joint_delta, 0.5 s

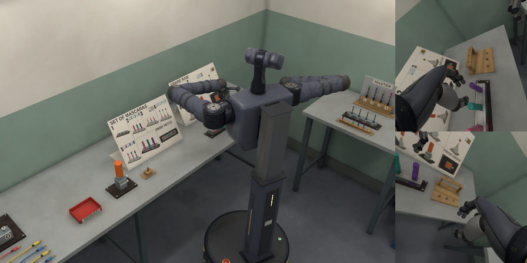R joints 84 97 -102 136 47 -51 54, 397 -363 174, 0 -1 -100, 100 0 0, 34, tips 15 23 124, 23 71 126, 6 71 125, -10 40 66, -21 39 60. L joints 85 13 -98 97 53 -56 56, 515 -109 176, 1 -2 -100, -76 65 -2, 32, tips 15 -24 124, 24 -70 125, 7 -71 125, -10 -41 59, -22 -39 54. Torso joints 727. Base. Camera -1287 996 1494, 72 -36 -59, -45 -89 0

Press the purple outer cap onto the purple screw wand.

R500500500499500500500500t500500500i500500500m500500500r500500500l500500500 L537583522602543460489501t500501500i500499500m500499500r500501505l501500503 B500500500
